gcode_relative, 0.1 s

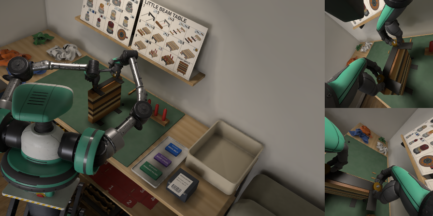R 651 -131 1088, 0 1 -100, 67 75 0, 21, tips 15 29 124, 24 64 125, 7 64 125, -10 40 59, -21 39 54. L 519 -60 1088, 0 0 -100, -92 -38 0, 21, tips 15 -28 124, 24 -64 125, 6 -64 125, -10 -40 59, -21 -39 54. Base. Camera -799 -521 2232, 74 5 -67, 19 -97 14

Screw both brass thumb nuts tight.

T1 G91 G1 X-0.4 Y0.1 Z-0.2 A-0.5 B-0.1 C-11.9 S5.5
T2 G91 G1 X0.3 Y0.8 Z-1.0 A0.1 B0.0 C-11.9 S5.4
